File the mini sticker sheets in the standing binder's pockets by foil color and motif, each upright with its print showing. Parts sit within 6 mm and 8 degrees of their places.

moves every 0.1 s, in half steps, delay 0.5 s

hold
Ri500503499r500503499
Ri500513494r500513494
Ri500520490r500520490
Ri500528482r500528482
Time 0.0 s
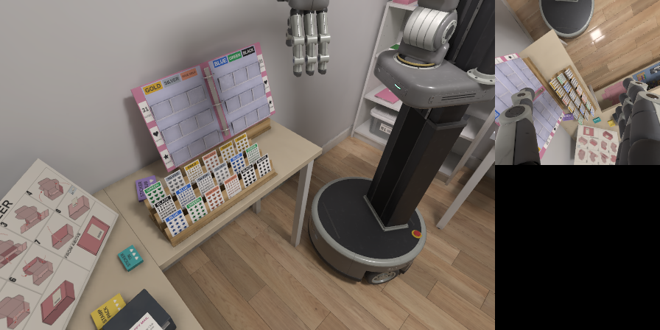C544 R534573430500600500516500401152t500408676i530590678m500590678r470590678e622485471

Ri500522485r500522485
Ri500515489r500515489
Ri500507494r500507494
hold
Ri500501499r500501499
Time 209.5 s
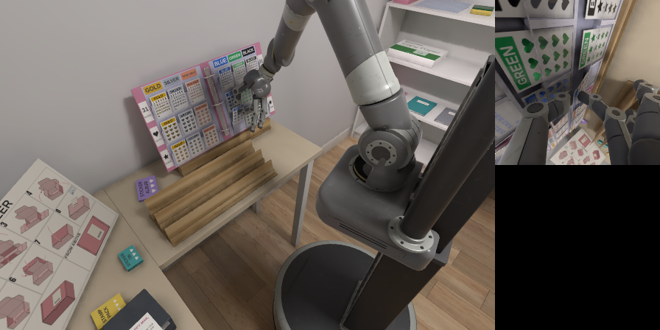C544 R489655495444583506563547438000t500488676i530605671m500509678r470606670e543530420

Rt500497500m500503500
Rt500496500m500504500
Rt500495500i500509494m500506500r500509494
Rt500497500i500514491m500504500r500513491
Ri500514490r500515490
Ri500511491r500510493
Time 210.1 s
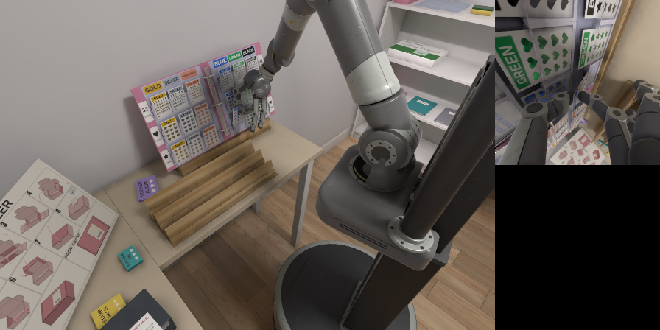C544 R489655495444583506563547438002t500486676i530605671m500511679r470606670e543530420

Ri500507494r500506495
Ri500505496r500503497
R501498498i500503498
Rr500505496
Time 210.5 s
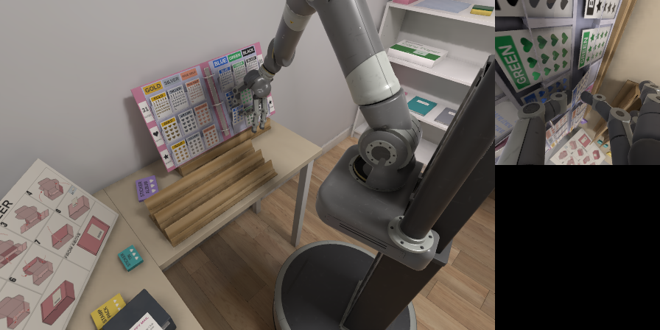C544 R490655495444583506563547438012t500481676i530615665m500516678r470615664e543530420

R501496498
R501482498r500504497
R505466496498502499500t500500499r500501499
R520458478490504493500
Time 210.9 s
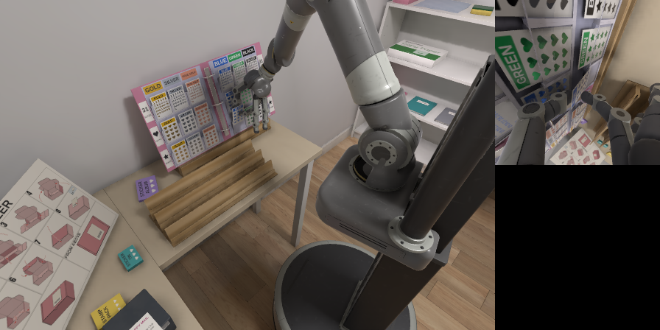C544 R490655495444583506563547438012t500481676i530624657m500516678r470621660e543530420

R535456453482506487500t500497500m500503500
R534450433482506487500t500488500m500512500
R524446417484504489500t500484500m500516500r500502498
R509442409487502491500
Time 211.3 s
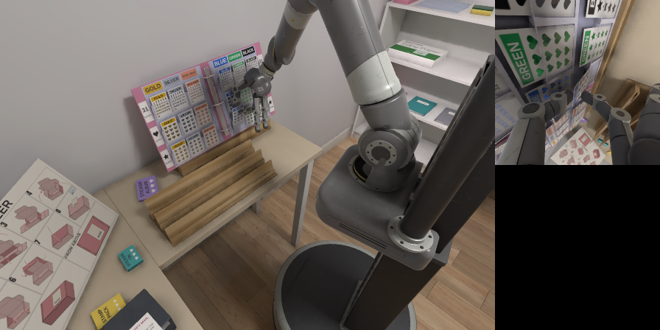C544 R490652494444583506563547438012t500481676i530625657m500516678r470626656e544529419

R498444411491500492500
R495452423495498494500
R496464439495498497500
R497478462
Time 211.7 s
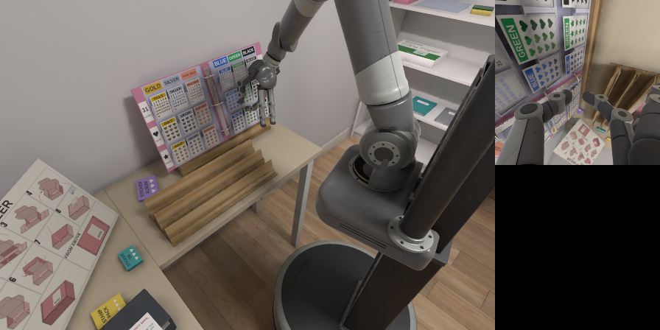C544 R496641483451587499563535430023t500476676i530625657m500522678r470623659e550523410

R496488481497500498500
R498494492
hold
hold
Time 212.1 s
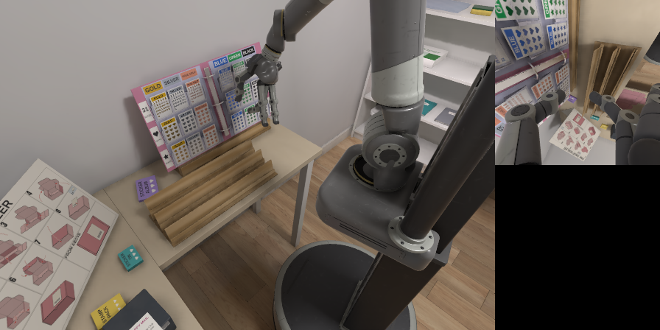C544 R496630465455589495564528428044t500465676i530625657m500533679r470623659e565515396

hold
hold
hold
hold
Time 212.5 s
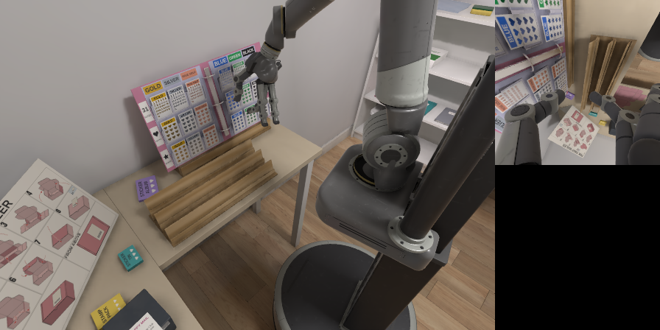C544 R496628461456589493564526428044t500465676i530625657m500533679r470623659e570514393

hold
hold
hold
hold
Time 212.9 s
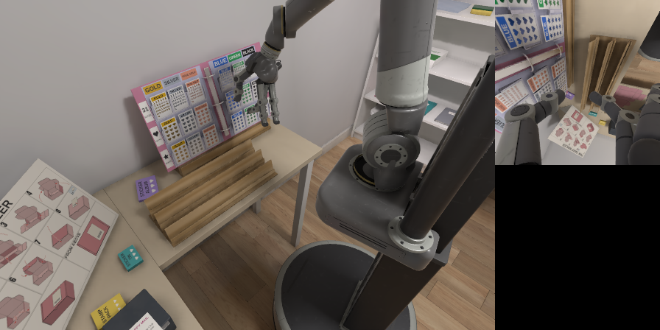C544 R496628461456589493564526428044t500465676i530625657m500533679r470623659e570514393

hold
hold
hold
hold
